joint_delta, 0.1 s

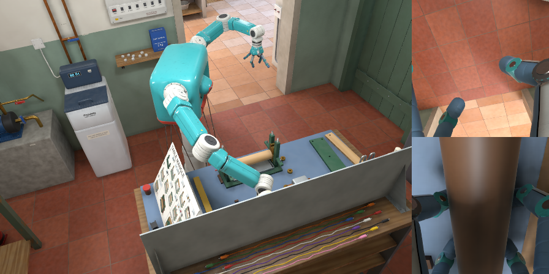R joints 54 68 -82 51 -75 63 -82, 464 -600 35, -1 1 -100, -32 -95 -1, 63, tips 0 -38 122, 38 0 122, 0 38 122, -38 0 122. L joints 60 83 -50 115 -84 93 -78, 399 373 262, 0 0 -100, -55 -83 0, 52, tips 0 33 123, 92 0 112, 0 -33 123, -95 0 110. Torso joints 566. Base. Camera 435 -1441 1292, -17 72 -67, 98 15 -8

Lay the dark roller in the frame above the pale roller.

R503503500503499502502485t500533485i454500475m500454475r546500475 L499501500501500499499500i504500496m500499500r499500499 B500500500
